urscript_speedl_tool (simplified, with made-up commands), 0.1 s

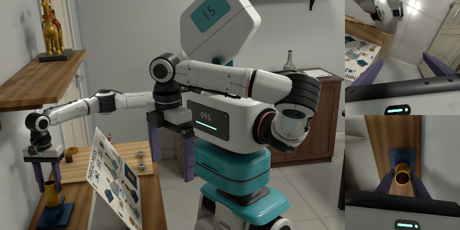R -481 686 1144, 0 100 0, -99 0 13, 52. L -27 451 833, 0 100 0, 60 0 -80, 128. Base. Camera 810, -2 35 94, 100 6 0

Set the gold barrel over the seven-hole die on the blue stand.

right: speedl(in_tool([0.000, 0.000, 0.000, 0.00, 0.00, -0.50]), a=5)
right: rq_move(141)
left: speedl(in_tool([0.000, 0.000, 0.000, 0.00, 0.00, 0.00]), a=5)
left: rq_move(0)
set_base([0.000, 0.000, 0.00])
